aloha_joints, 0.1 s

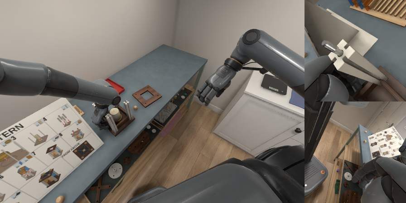R joints -17 81 27 113 124 -98 -78, 370 -401 243, -1 0 -100, -17 99 0, 64, tips 17 6 124, 27 87 125, 6 87 125, -16 87 121. L joints 107 24 -128 89 121 -60 172, 546 80 61, 5 -29 -95, 33 -90 29, 16, tips 17 -30 123, 25 -63 125, 6 -62 124, -14 -63 121. Torso joints 740. Base. Camera 123 -27 641, 61 -23 -76, -35 -94 0
[1.873, 0.421, -2.237, 1.555, 2.111, -1.056, 3.008, 0.17, 0.017, -0.030, 0.123, 0.025, -0.063, 0.125, 0.006, -0.062, 0.124, -0.014, -0.063, 0.121, -0.294, 1.410, 0.470, 1.976, 2.166, -1.705, -1.362, 0.66, 0.017, 0.006, 0.124, 0.027, 0.087, 0.125, 0.006, 0.087, 0.125, -0.016, 0.087, 0.121, 0.740, 0.000, 0.000, 0.000]

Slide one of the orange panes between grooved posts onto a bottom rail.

[1.941, 0.477, -2.208, 1.608, 2.136, -1.107, 2.999, 0.16, 0.017, -0.030, 0.123, 0.025, -0.063, 0.125, 0.006, -0.063, 0.124, -0.014, -0.063, 0.121, -0.296, 1.409, 0.472, 1.977, 2.166, -1.705, -1.362, 0.67, 0.017, 0.006, 0.124, 0.027, 0.086, 0.125, 0.006, 0.086, 0.125, -0.016, 0.086, 0.121, 0.740, 0.000, 0.000, 0.000]
